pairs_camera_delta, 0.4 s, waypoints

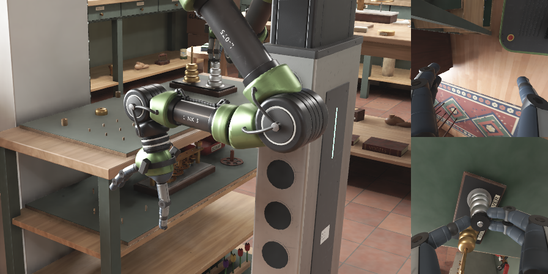R 40 -274 2242, -2 96 30, -24 28 -93, 23, tips 0 -21 129, 12 20 130, -12 19 131. L -146 146 1381, -34 80 50, 73 56 -39, 126, tips 0 75 145, 12 -74 147, -12 -74 147. Base. Camera 565, 3 -95 -31

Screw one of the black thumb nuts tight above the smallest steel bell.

R: position x=+0 y=-1 z=+1 rotation rx=-0.6 ry=+42.2 rz=+13.9 grip=-19 thumb thumb_x=+0 thumb_y=+5 thumb_z=-2 index index_x=+0 index_y=-5 index_z=-2 middle middle_x=+0 middle_y=-6 middle_z=-2 | L: position x=+0 y=+0 z=+0 rotation rx=+0.1 ry=+0.0 rz=+0.0 | base forward=+0 left=+0 turn_left=+0.0
